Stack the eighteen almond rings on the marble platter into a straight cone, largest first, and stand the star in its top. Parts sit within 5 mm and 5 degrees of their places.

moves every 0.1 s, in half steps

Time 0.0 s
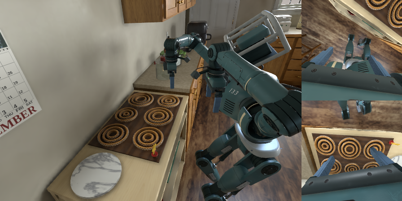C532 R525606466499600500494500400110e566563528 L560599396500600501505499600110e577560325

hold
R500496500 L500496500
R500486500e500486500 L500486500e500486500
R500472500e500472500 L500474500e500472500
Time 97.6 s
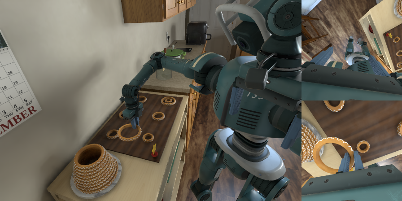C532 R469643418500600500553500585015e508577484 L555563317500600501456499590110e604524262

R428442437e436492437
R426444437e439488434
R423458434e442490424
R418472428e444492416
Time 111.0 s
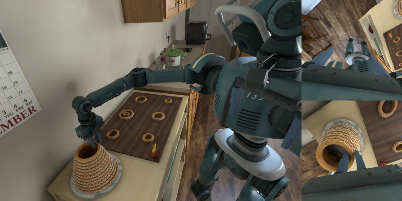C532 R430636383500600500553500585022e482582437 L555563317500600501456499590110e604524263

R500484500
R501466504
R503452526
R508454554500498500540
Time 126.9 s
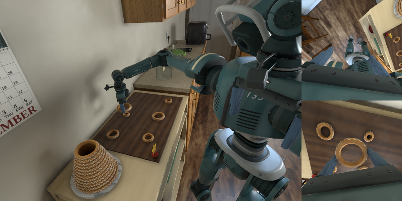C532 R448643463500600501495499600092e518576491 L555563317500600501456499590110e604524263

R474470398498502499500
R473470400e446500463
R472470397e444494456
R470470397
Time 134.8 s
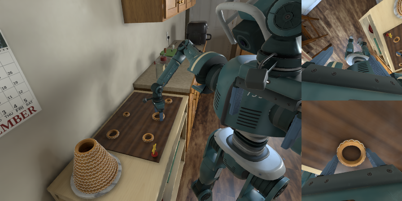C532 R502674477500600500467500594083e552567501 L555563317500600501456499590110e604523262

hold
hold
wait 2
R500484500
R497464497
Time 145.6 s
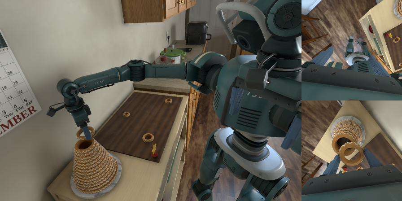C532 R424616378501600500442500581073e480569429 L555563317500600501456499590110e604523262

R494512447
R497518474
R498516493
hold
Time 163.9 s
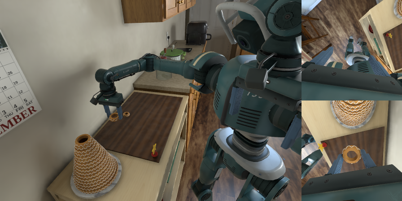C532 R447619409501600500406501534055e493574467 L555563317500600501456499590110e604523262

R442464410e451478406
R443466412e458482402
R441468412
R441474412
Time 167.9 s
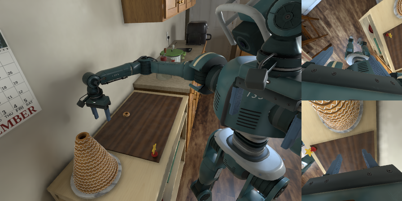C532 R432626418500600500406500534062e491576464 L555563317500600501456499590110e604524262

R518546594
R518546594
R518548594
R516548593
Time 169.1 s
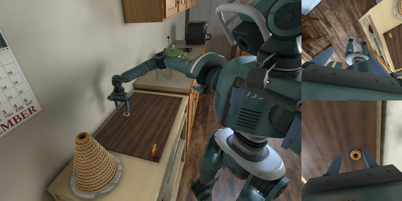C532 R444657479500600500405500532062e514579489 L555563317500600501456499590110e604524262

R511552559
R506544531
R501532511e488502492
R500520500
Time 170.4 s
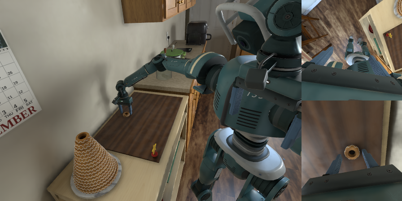C532 R445671488500600500405500531062e512581486 L555563317500600501456499590110e604523262

R500518500
R500514500
R500510500
R500506500
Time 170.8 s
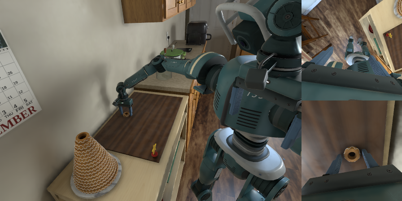C532 R445674488500600500405500531062e511583486 L555563317500600501456499590110e604523262

hold
hold
R500500500500500500480
hold
hold
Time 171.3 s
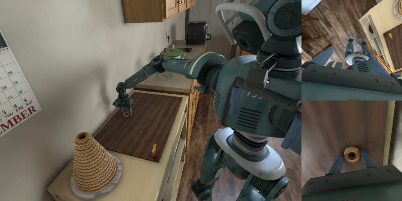C532 R445674488500600500405500531048e511583485 L555563317500600501456499590110e604523262

hold
hold
hold
R500484500
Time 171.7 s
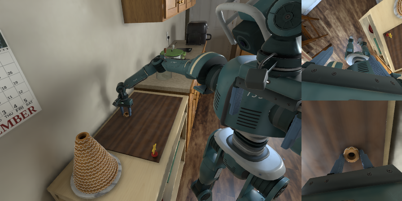C532 R445674488500600500405500531046e511583485 L555563317500600501456499590110e604523262

R499466498
R495446480
R491434456
R487434432
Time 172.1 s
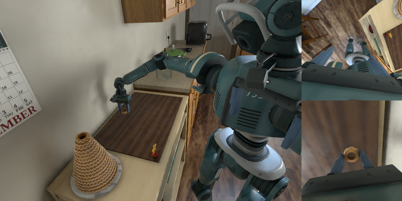C532 R444662482500600500405500531046e513579488 L555563317500600501456499590110e604523262

R485442417
R483446410
R483448408498502499500
R483450408
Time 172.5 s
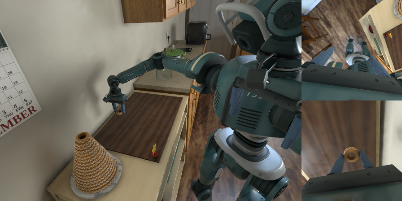C532 R440650462500600500405500532046e511578486 L555563317500600501456499590110e604523262

R483450408
R483448408
R483448408
R483448408500502500500
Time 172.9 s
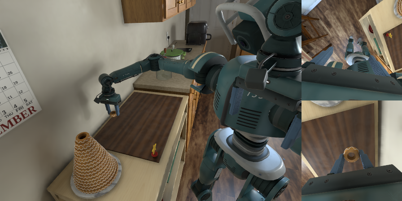C532 R436638442500600500405500532046e504578480 L555563317500600501456499590110e604523262

R483448408
R483448408
R483448410e455482444
R483448410
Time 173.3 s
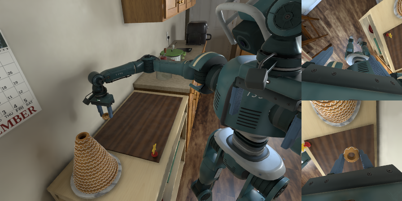C532 R433627423500600500406500533046e494576469 L555563317500600501456499590110e604523262

R483448408
R483450408500502500500
R483448408
R483448410
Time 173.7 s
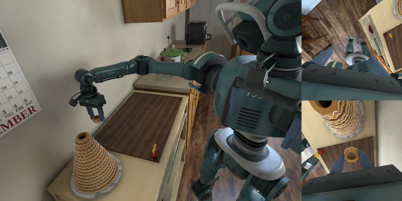C532 R429615403500600500406500534046e486572454 L555563317500600501456499590110e604523262

R483450410
R482454406
R482462404
R483478408
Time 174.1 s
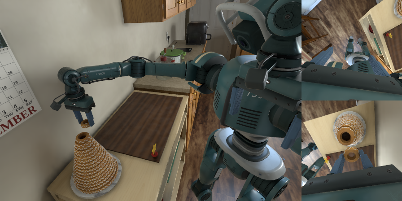C532 R425606383500600500406501534046e481567434 L555563317500600501456499590110e604523262

R484494421
R489508447
R495518474
R498516493
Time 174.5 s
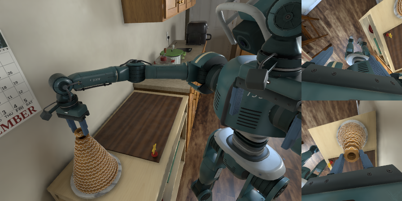C532 R423608373500600500406500534046e481566420 L555563317500600501456499590110e604523262

R500508500500502500500
R500502500
hold
hold
hold
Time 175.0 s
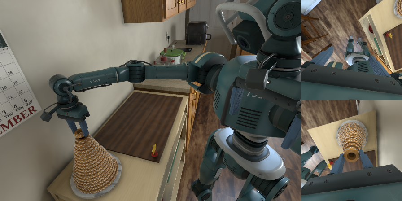C532 R423609373500600500406500535046e481567420 L555563317500600501456499590110e604523262

R500500500499500496500
R500502500497500489500
R502502501497500487500
R502502501497500487500
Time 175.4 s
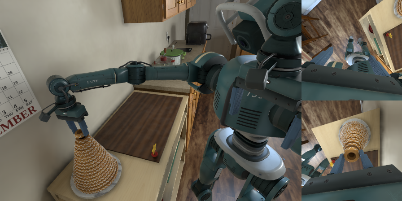C532 R424609373508600498406508534046e481567416 L555563317500600501456499590110e604523262

R500502500
R500506500
R500508500
R499506502
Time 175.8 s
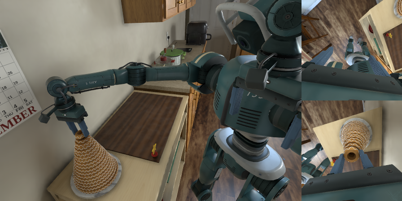C532 R424610373510599497407510534046e481567414 L555563317500600501456499590110e604523262

R500506500
R500506500500500500511
R500504500
hold
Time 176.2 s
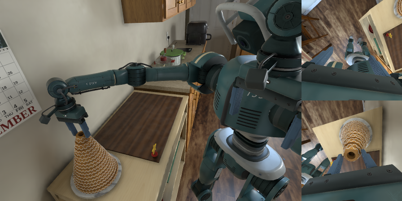C532 R424611373510599497407510534057e481568414 L555563317500600501456499590110e604523262

hold
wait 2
R500484500
R504466501499500502500
R523454506
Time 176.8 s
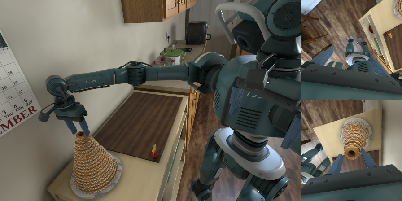C532 R424608373509600497407510534057e481566414 L555563317500600501456499590110e604523262

R548458515501500502469
R567480522501500502500
R577506523
R584530525499500502500
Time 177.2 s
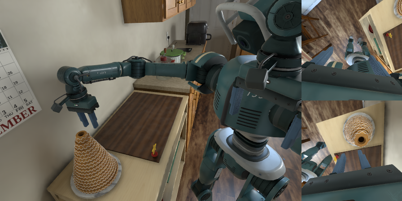C532 R437603377507600498406507535033e481567433 L555563317500600501456499590110e604523262

R589546524
R590558526502500501500
R590562526502500501500
R590564526502500501500
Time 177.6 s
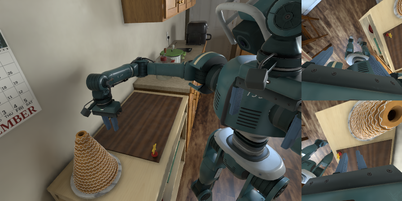C532 R456615382504600499406505534026e485573450 L555563317500600501456499590110e604523262

R589562524499500502500e524520558
R589562524499500502500e525516554
R588562526
R588562526502500501500
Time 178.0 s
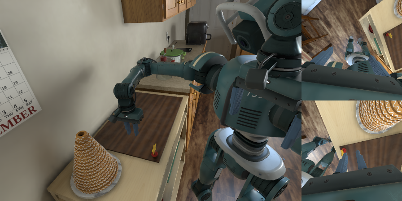C532 R475628388502600499406503535026e490578461 L555563317500600501456499590110e604523262

R588562526
R581562524501500502500
R565564520
R544556512
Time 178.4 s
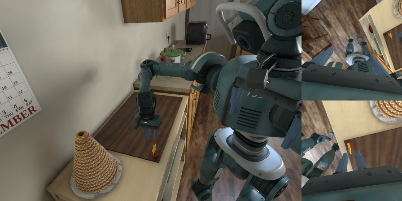C532 R492642392500600500406500535026e494583468 L555563317500600501456499590110e604523262

R521542506500500500500
R506528502
R500516500
hold
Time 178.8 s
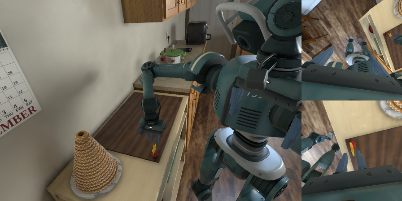C532 R495649393500600500406500535026e495585468 L555563317500600501456499590110e604523262

hold
R500500500
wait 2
R500510500
R501524502
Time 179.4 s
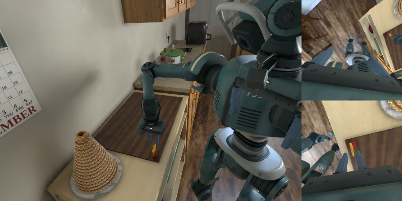C532 R495650393500600500406501535026e495586468 L555563317500600501456499590110e604523262

R501540502
R500550500
R500546500
R500534500499500502492
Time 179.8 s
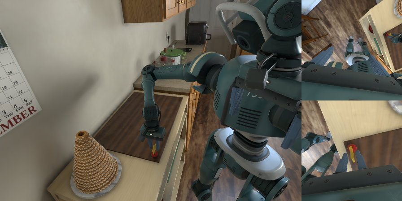C532 R495660393501600500406501535025e495589467 L555563317500600501456499590110e604523262

R500520500
R500510500e497496497
hold
R498500499
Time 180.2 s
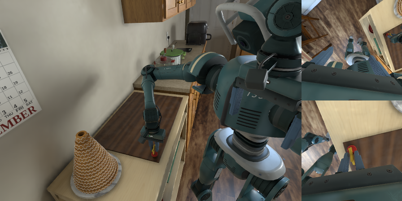C532 R494662393500600500406500535018e495590467 L555563317500600501456499590110e604523262

R500500500
R500500500500500500488
hold
hold
hold
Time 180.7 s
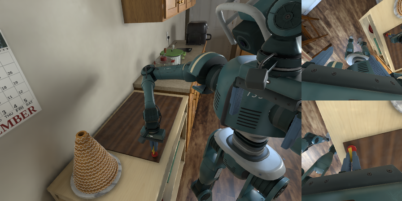C532 R494662393500600500406500535006e495589467 L555563317500600501456499590110e604523262

hold
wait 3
R500486500
R498466499
R488438497
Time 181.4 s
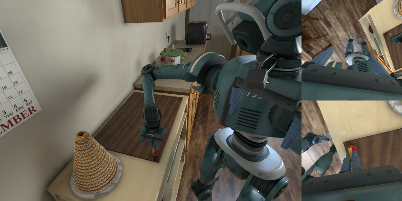C532 R494658393500600500406500534006e495588467 L555563317500600501456499590110e604523262

R475420493
R454416486
R435422480
R425426478
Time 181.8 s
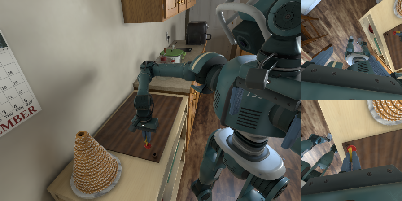C532 R485641391500600500406500535006e493582466 L555563317500600501456499590110e604523262

R423426477
R425426478
R425426478
R425428478e478466459
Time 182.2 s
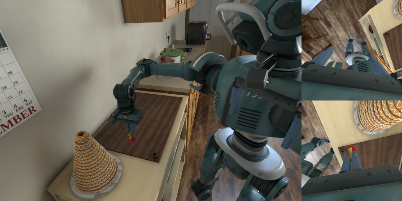C532 R469625386500600500406500535006e488577458 L555563317500600501456499590110e604523262

R425428478
R425426478
R426426476
R425428478
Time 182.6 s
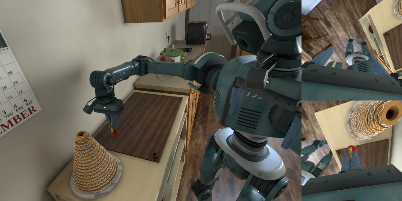C532 R453609381501600500406501534006e484570448 L555563317500600501456499590110e604523262

R425428478
R423430477e492444430
R419436476e495444418
R421456477e497462410
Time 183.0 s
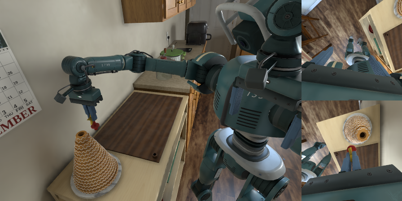C532 R436593376501600500406501534006e482560432 L555563317500600500456499590110e604523262

R425482478
R444504485
R469518492
R486518498
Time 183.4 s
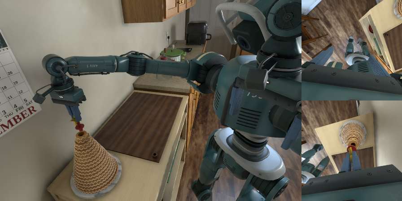C532 R425592373500600500406500535006e482557417 L555563317500600501456499590110e604523262

R496510501
R498504499500500500500
hold
hold
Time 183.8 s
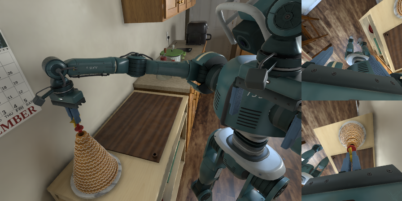C532 R424594373500600500406500534006e482558416 L555563317500600501456499590110e604523262

hold
R499508502
R499514502
R499518502
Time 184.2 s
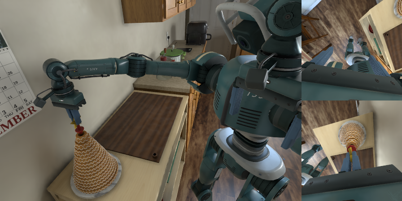C532 R424596373500600500406500534006e482559417 L555563317500600501456499590110e604523262

R500518500
R500518500
R500516500
R500510500
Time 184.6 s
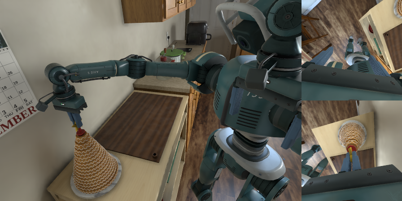C532 R424599373500600500406500534006e482561418 L555563317500600501456499590110e604523262

hold
hold
R500502500
R500506500
R500508500
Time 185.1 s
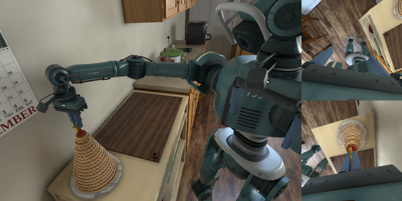C532 R424600373500600500406500534006e481561418 L555563317500600501456499590110e604523262

R500506500500500500516
hold
hold
hold
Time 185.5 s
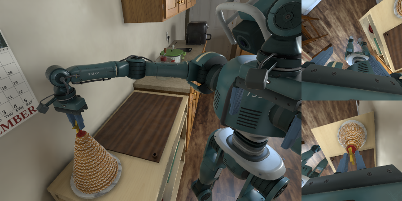C532 R424601373500600500406500534022e481562419 L555563317500600501456499590110e604523262

hold
hold
R500486500
R500466500
R500438500
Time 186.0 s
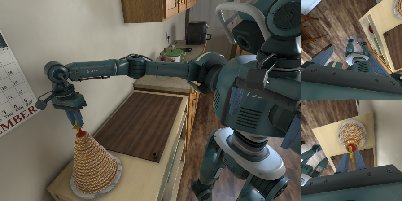C532 R424596373500600500406500534022e482560418 L555563317500600501456499590110e604523262

R504420501
R528432510
R554454521
R572472532e504482600
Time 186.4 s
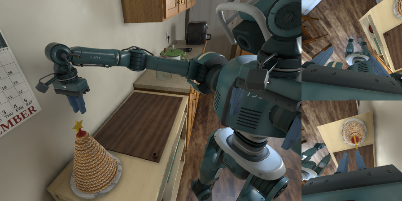C532 R432583376500600500406500534022e483554422 L555563317500600501456499590110e604523262

R587484538500500500500e513472607
R591494537e522470601
R586496534e522482580
R567498526e516494556
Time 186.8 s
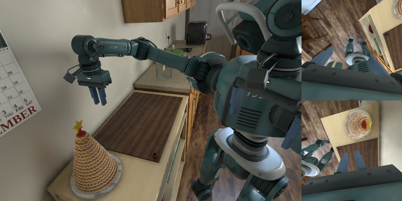C532 R450581383499600500406499534022e487548443 L555563317500600501456499590110e604523262

R543500518
R523500508
R510500503
hold
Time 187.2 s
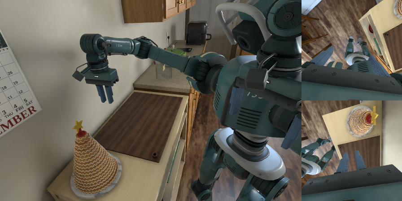C532 R454581385500600500406500534022e488549448 L555563317500600501456499590110e604523262

hold
hold
hold
hold
